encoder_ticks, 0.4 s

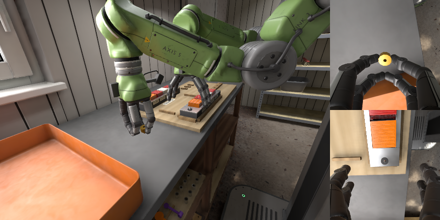R joints -50 10 34 65 126 140 -3, 388 164 958, 0 0 -100, -100 2 0, 126, tips 19 -73 147, 18 74 147, -18 74 147, -18 -73 147. L joints 32 2 21 93 113 157 59, 418 406 947, 0 0 -100, -93 37 0, 17, tips 18 16 146, 18 -17 147, -18 -5 143, -18 6 143. Torso joints 822. Base. Camera 156 652 1152, 52 -75 -40, -83 -55 -6
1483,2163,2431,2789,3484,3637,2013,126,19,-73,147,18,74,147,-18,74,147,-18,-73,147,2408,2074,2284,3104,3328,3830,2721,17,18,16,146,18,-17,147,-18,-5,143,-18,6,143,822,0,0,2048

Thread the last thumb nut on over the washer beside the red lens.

1506,2130,2447,2816,3468,3660,2035,105,19,-59,147,18,60,147,-18,60,147,-18,-60,147,2380,2059,2299,3116,3301,3856,2742,2,18,-5,137,18,14,132,-18,11,134,-18,-11,133,822,0,0,2048
